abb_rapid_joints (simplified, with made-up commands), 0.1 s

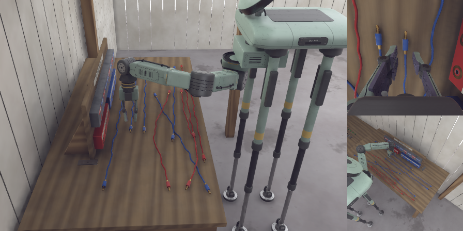R joints -60 109 91 100 -101 -92 -129, 726 118 55, 0 18 -98, 100 0 0, 30. Torso joints 577. Base. Camera 605 1427 938, -5 -83 -56, -100 5 1
MoveAbsJ [-59.9,109.5,91.4,100.0,-101.3,-92.0,-129.1], v10, fine, tool0;
g_MoveTo 30.1;
Set_torso [576.6];
Set_base [0.0,0.0,0.0];

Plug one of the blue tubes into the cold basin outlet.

MoveAbsJ [-60.0,109.2,91.5,100.2,-101.0,-91.7,-129.0], v30, fine, tool0;
Set_base [-0.1,-0.1,0.0];
